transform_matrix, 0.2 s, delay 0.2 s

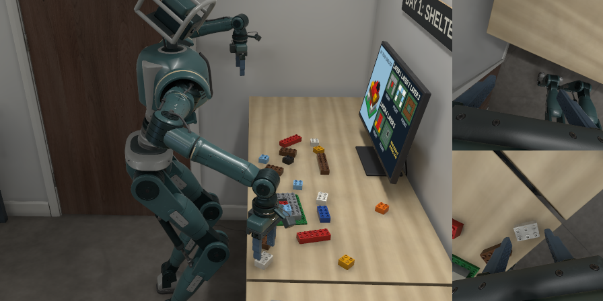R 234 -670 55, 0 0 -100, -68 -73 0, 60. L 332 398 202, 1 0 -100, 0 -100 0, 110. Base. Camera 3 -1720 934, 11 87 -47, 99 -13 -1
right matrix: 0.733 -0.680 0.001 0.234 -0.680 -0.733 -0.005 -0.670 0.004 0.002 -1.000 0.055; gripper: 0.060
left matrix: 1.000 0.000 0.006 0.332 0.000 -1.000 0.002 0.398 0.006 -0.002 -1.000 0.202; gripper: 0.110
base: 0.000 0.000 0.000

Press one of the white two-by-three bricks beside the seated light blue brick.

right matrix: 0.734 -0.679 0.001 0.234 -0.679 -0.734 -0.006 -0.668 0.005 0.003 -1.000 0.032
